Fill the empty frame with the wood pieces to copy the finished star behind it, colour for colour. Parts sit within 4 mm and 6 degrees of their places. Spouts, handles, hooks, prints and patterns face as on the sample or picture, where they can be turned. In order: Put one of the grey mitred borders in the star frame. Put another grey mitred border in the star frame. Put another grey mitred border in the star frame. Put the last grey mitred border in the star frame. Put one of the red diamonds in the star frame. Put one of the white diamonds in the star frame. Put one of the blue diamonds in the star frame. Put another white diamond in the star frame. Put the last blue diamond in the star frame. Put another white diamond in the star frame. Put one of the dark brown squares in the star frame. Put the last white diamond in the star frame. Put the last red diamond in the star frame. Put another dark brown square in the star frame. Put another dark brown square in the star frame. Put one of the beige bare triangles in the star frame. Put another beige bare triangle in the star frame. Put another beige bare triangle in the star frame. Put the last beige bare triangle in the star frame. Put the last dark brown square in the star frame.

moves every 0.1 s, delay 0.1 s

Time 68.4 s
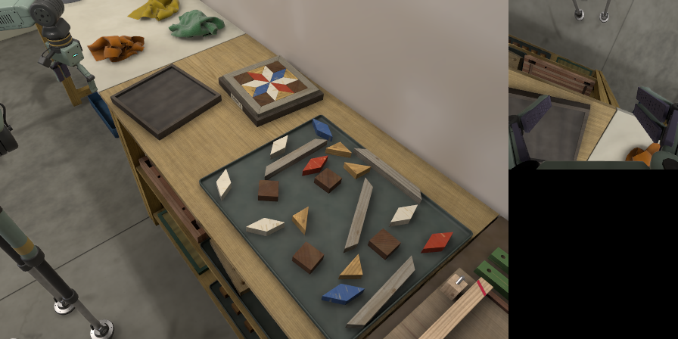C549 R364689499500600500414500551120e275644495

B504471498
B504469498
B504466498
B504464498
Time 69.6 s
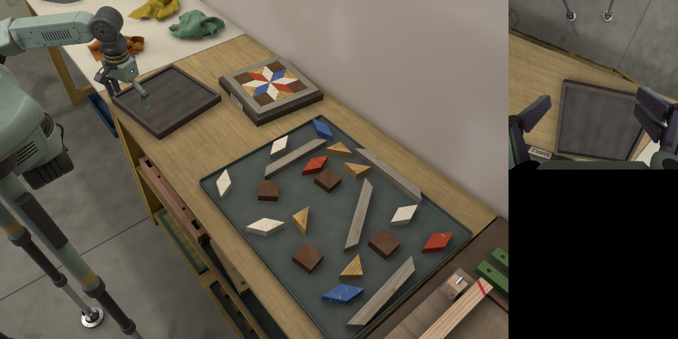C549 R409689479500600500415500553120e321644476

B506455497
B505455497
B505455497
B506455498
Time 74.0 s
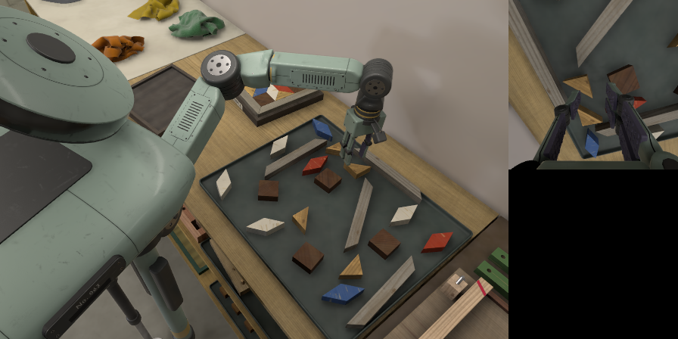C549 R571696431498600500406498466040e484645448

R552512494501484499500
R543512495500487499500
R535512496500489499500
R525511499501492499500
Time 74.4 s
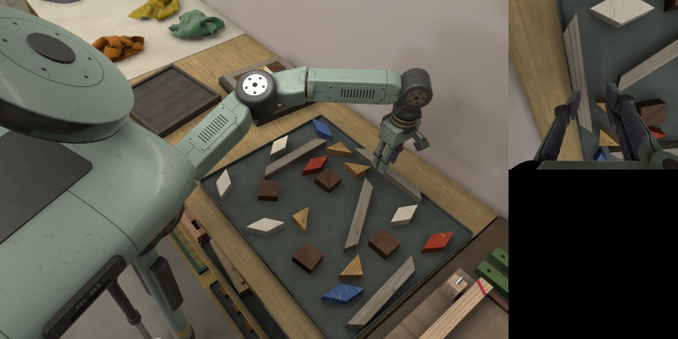C549 R591700428499600500415499447040e504651435

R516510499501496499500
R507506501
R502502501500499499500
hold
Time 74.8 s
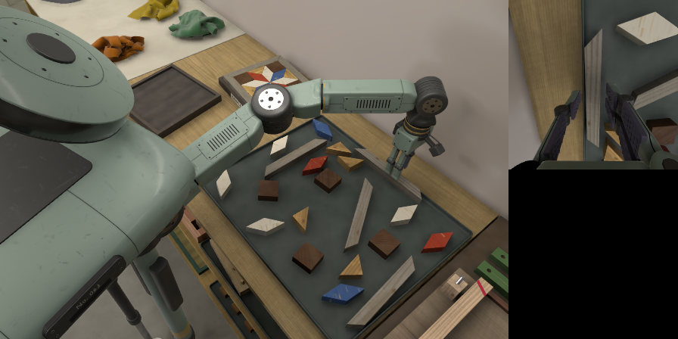C549 R600705427499600500421499439040e511654428

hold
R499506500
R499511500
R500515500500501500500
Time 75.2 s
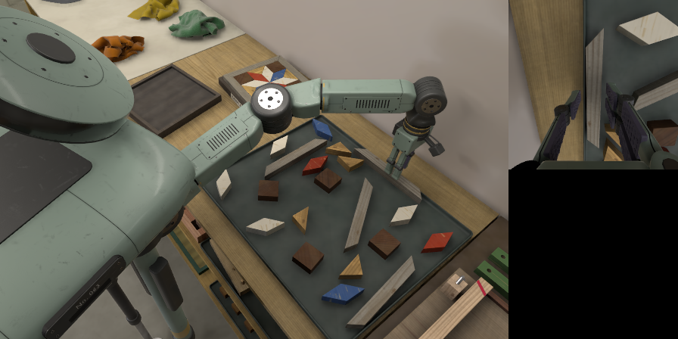C549 R600706427500600500421500439040e510655429

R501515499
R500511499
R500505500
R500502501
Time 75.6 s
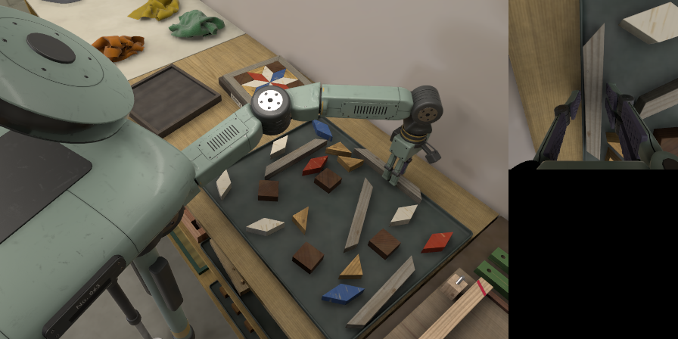C549 R600712427500600500421500439040e510657431

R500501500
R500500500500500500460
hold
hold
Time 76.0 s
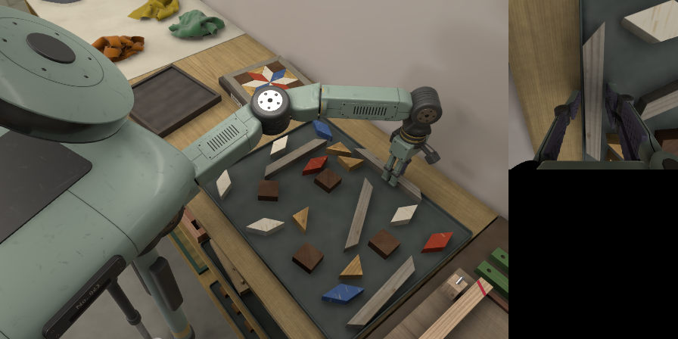C549 R600712427500600500421500439040e510657431

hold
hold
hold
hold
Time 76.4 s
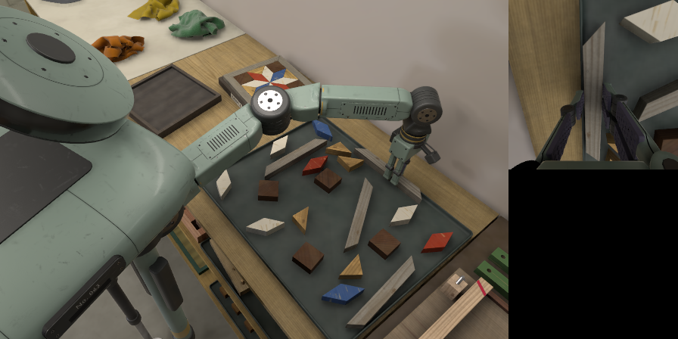C549 R600712427500600500421500439027e510657431

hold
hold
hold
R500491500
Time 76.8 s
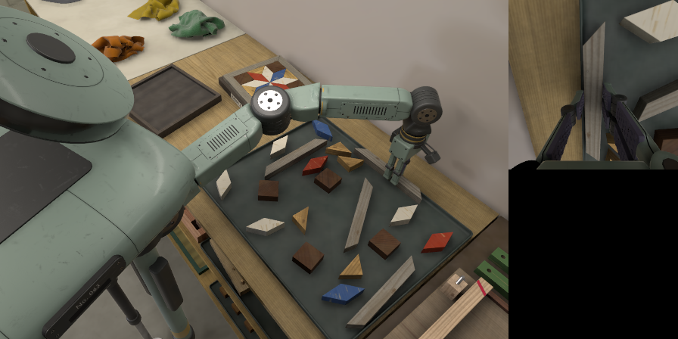C549 R600712427500600500421500439027e510657431

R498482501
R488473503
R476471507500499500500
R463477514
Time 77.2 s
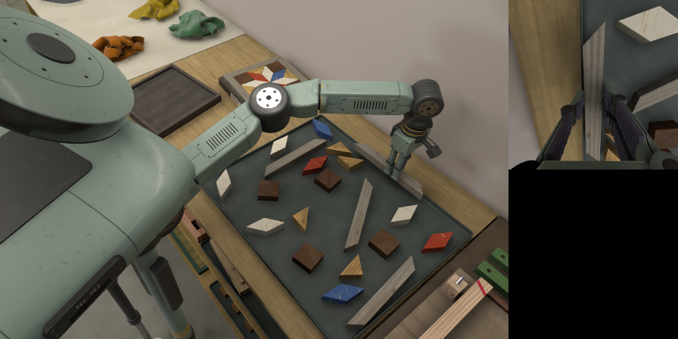C549 R598706427500600500421500439027e509654431

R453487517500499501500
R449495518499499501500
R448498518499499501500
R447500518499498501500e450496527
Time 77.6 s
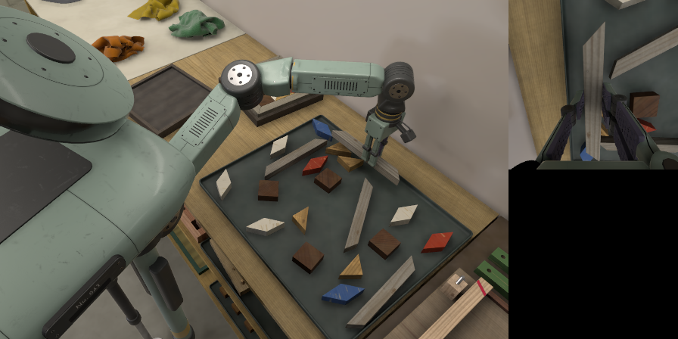C549 R580699434501600501422501438027e491647445

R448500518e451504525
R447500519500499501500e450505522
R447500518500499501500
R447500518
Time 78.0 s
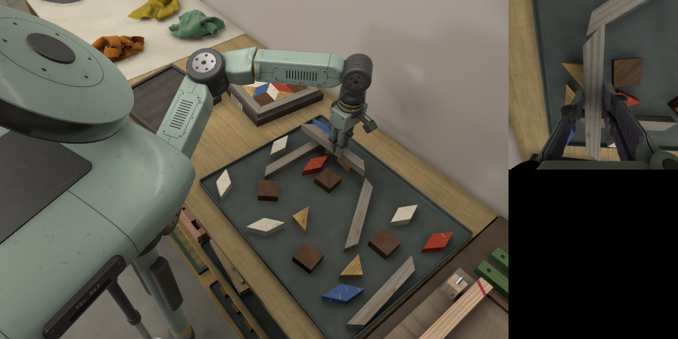C549 R558699442501600501423501437027e469647455

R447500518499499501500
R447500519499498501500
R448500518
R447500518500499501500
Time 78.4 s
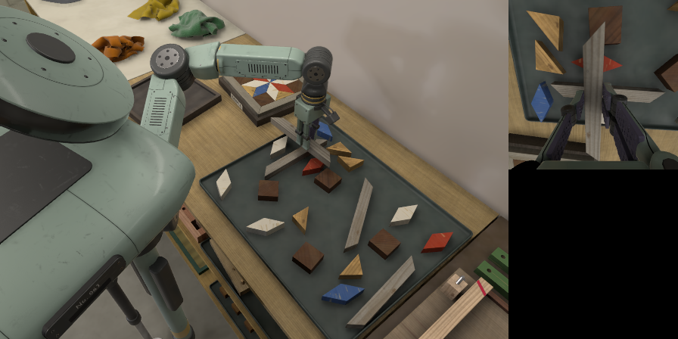C549 R536699450501600500424501435027e446647460

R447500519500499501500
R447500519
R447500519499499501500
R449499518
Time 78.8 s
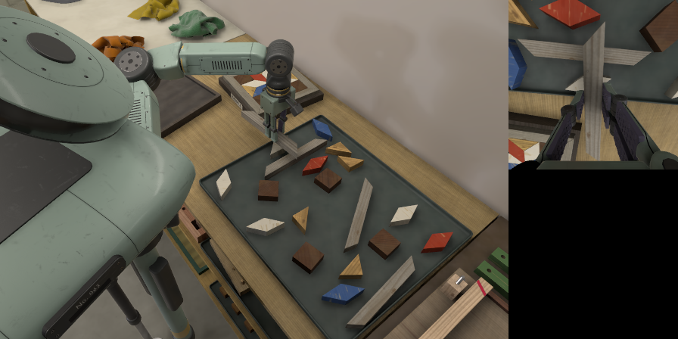C549 R513699458500600500425501434027e423648458

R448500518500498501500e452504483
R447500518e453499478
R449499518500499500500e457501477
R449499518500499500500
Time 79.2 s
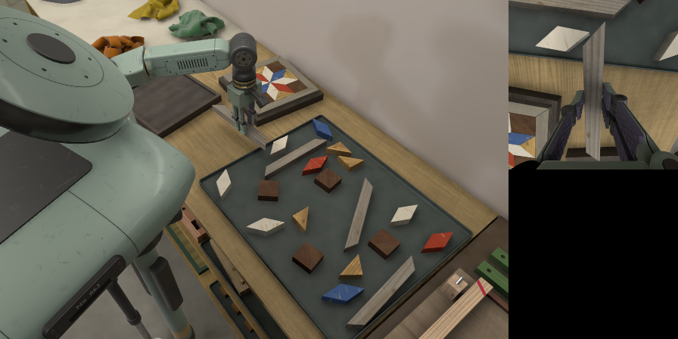C549 R491699465500600500426500432027e402650451

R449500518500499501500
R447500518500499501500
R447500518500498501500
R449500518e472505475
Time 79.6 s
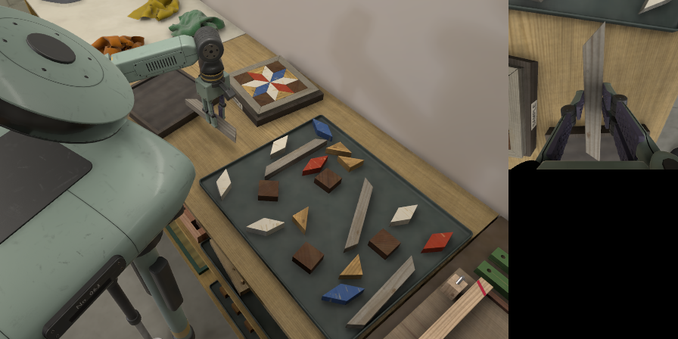C549 R468698473500600500427500431027e385654441

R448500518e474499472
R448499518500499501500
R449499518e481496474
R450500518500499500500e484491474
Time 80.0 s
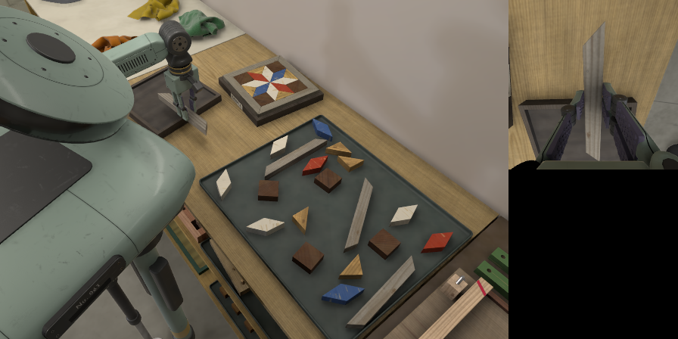C549 R446698481500600500429500430027e374656430

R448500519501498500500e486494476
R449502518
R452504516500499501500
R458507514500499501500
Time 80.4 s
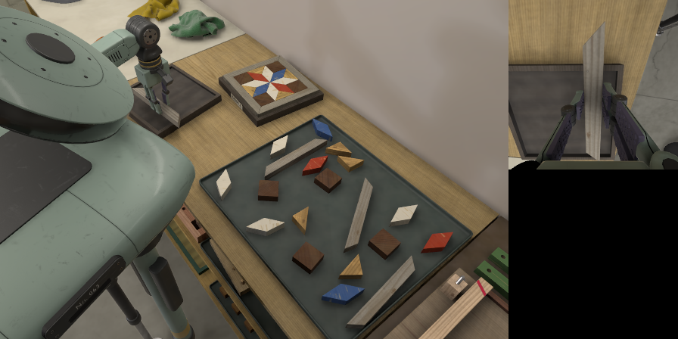C549 R424699489501600500430501429027e367655420

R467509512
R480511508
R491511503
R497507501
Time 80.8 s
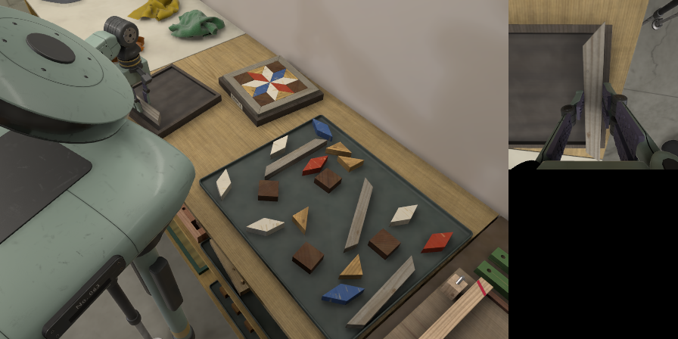C549 R409702494500600500431500428027e365658417

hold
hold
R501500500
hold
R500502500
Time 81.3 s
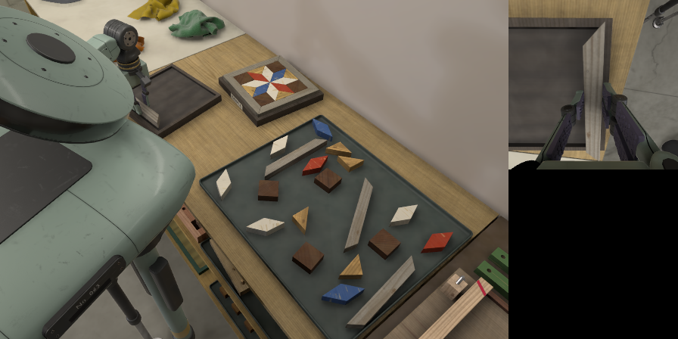C549 R409704494500600500431500428027e364659417

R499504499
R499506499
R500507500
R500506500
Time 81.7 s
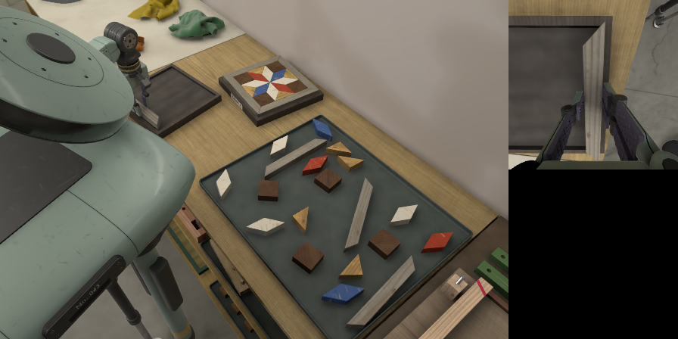C549 R408706494500600500431500428027e364660417

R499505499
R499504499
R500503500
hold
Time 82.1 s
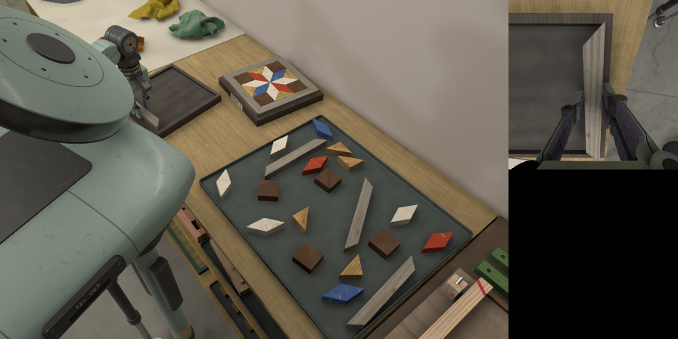C549 R408708494500600500431500428027e364661416

R500500500
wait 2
R500500500500500500510
R500500500500500500506
hold
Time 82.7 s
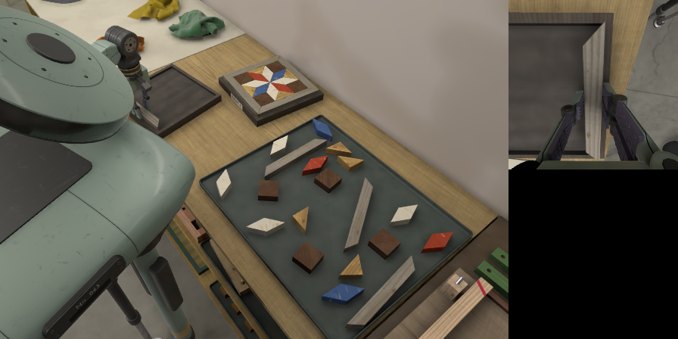C549 R408709494500600500431500428028e364661417

hold
hold
hold
R500491499
R503482497500499500507
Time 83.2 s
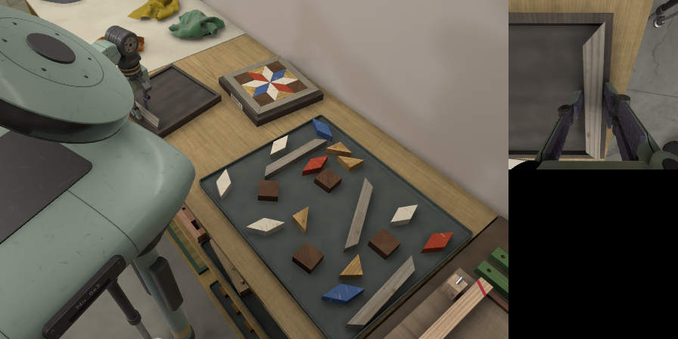C549 R408708494500600500431500428033e364661417

R516480488500496500500
R532483478500493500500
R541489471500490500500
R544495467500489500500
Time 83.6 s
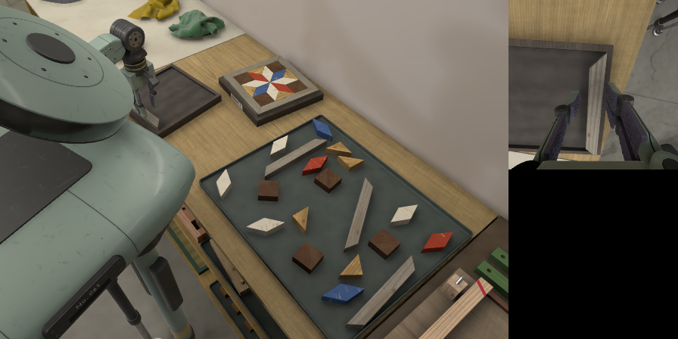C549 R417701487500600501436500423040e364657416

R546498466499489500500
R546500466499489499500
R546500466499489499500
R547500465500489499500e512482508
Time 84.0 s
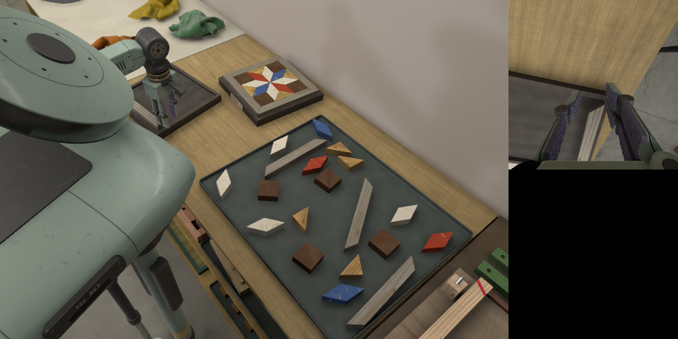C549 R436700473499600500450500414040e366652416

R545500466500490500500e514482511
R545501465499490499500e515497521
R545501465499489499500e517502526
R546500465499489499500e521504531
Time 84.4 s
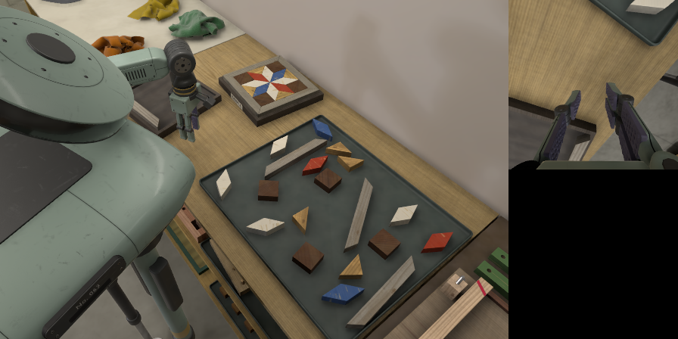C549 R456700458499600500463500407040e372646422

R546500464500489499500e527499532
R545500465500489499500e531500534
R545500465499489499500e537496533
R544501465499490499500e542498534
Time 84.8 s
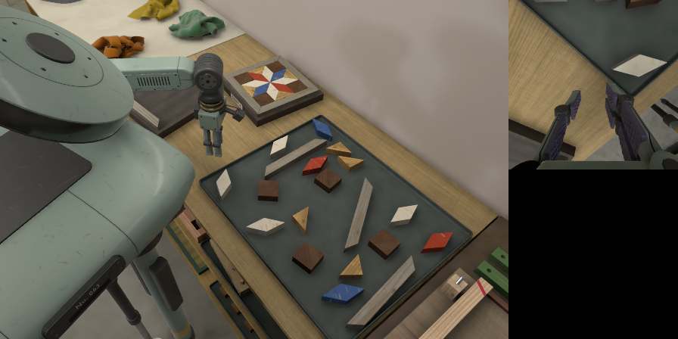C549 R475700443499600501479501402040e383645435

R544500464499490499500e547501535
R544500463499489499500e553501533
R543500463500489500500e558501530
R542500464500490500500e562503526
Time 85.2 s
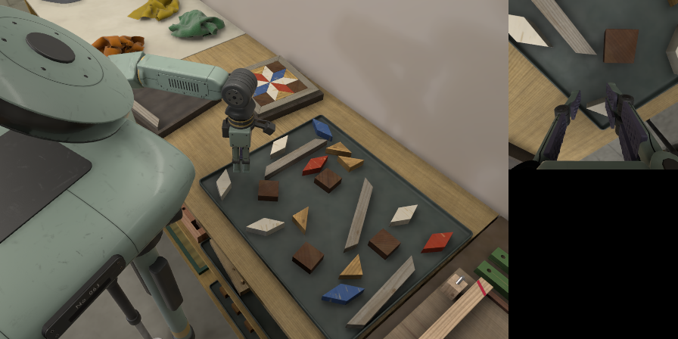C549 R494700427499600500495500400040e404644450

R542500464499490499500e564504520
R543500462499489499500e567505516
R542500463500489499500e569507510
R542501462500489499500e568504503
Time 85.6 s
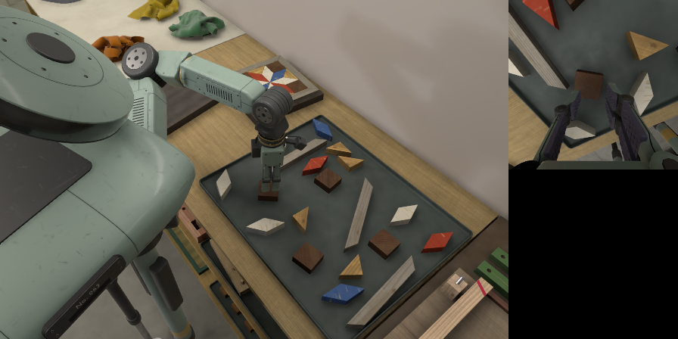C549 R512700411499600500511500401040e432645459

R542501461500489499500e567504497
R541500461500489499500e565503491
R540500462499490499500e558499485
R541500461499489499500e559505482
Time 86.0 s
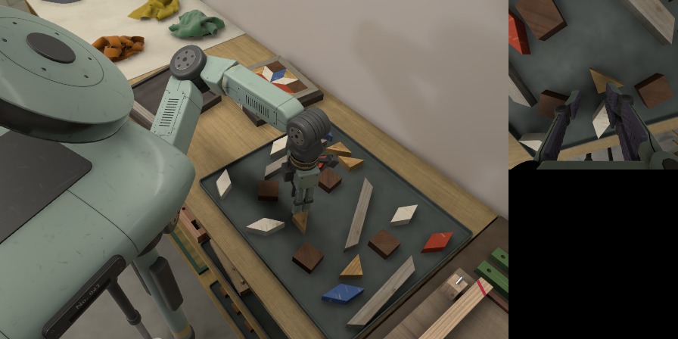C549 R529700394499600501527501404040e462646457

R541500461500489500500e557505478
R541500461500489500500e551498473
R540500461500490499500
R540500461500490499500e545502468
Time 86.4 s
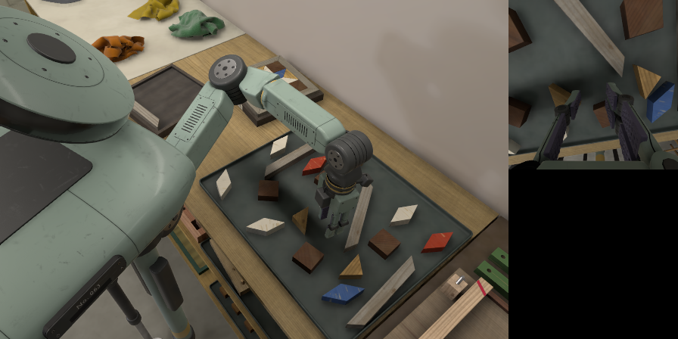C549 R547700377499600500542501409040e487647447

R540500461500489499500e545511467
R540501461500489499500e541509464
R539502461500489499500
R538502462500490499500
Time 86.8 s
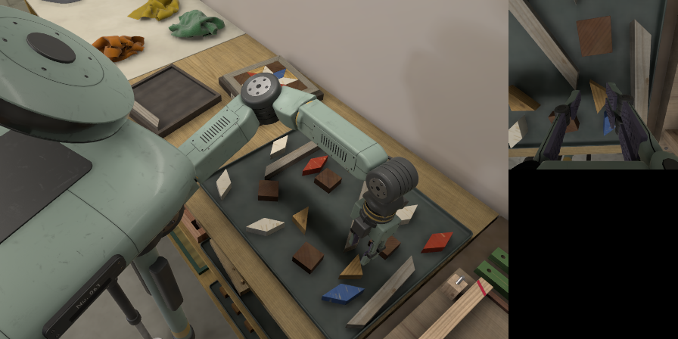C549 R564700359499600500556501417040e506649431

R533504468500491498500
R528506474499493498500
R519509484499495499500
R510510492
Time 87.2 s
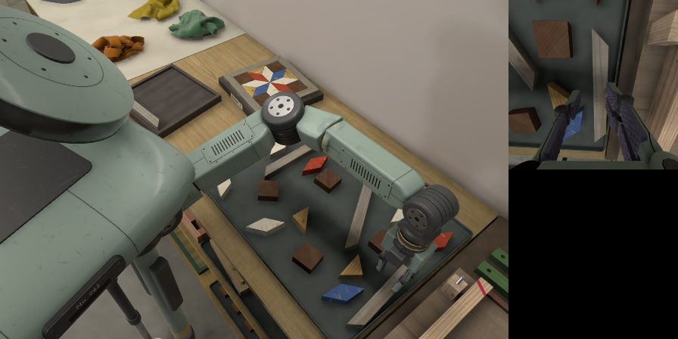C549 R577702346499600500565501424040e518649415

R505506498500499499500
hold
R500500501
hold
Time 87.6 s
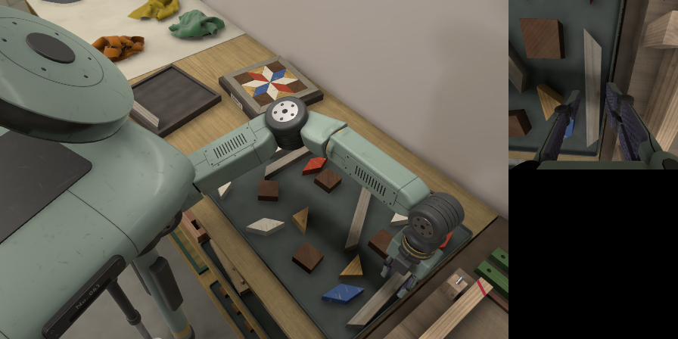C549 R578705344500600500567501425040e520651412

R500501501
R500506501
R500511501
R501515500
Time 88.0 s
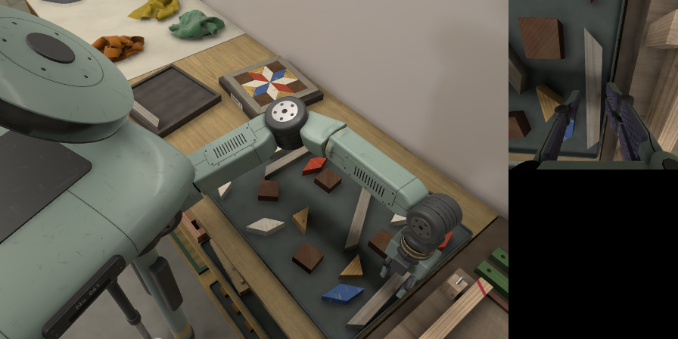C549 R578706345500600500567500425040e520651413

R501515500
R500511500
R500505500
R500502500
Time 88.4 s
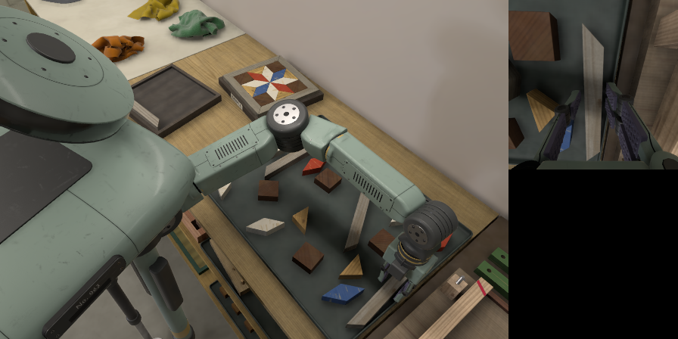C549 R579711345500600500567500425040e520654413

hold
R500500500500500500460
hold
hold
hold
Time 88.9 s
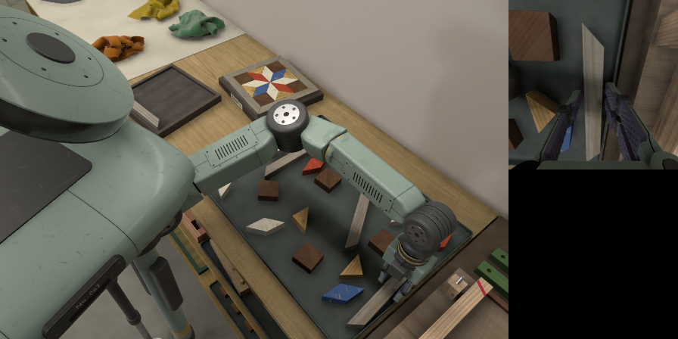C549 R579712345500600500567500425035e520654413

hold
hold
hold
hold
